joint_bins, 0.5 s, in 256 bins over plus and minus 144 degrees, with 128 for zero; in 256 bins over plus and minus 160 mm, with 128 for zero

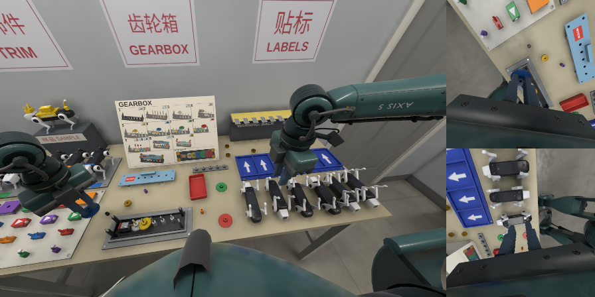R joints 121 55 -117 130 -77 78 -25, 341 -202 202, -1 0 -100, -100 -8 1, 21. L joints 106 77 -113 124 -91 83 -87, 356 330 142, 0 0 -100, 74 -67 0, 13. Torso joints 399. Base. Head -8 42. Camera 112 -11 534, 74 -10 -67, -14 -99 0

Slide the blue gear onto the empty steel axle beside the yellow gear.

128 128 128 128 128 128 128 50 125 122 129 131 129 125 149 0 128 128 128 128 128 128
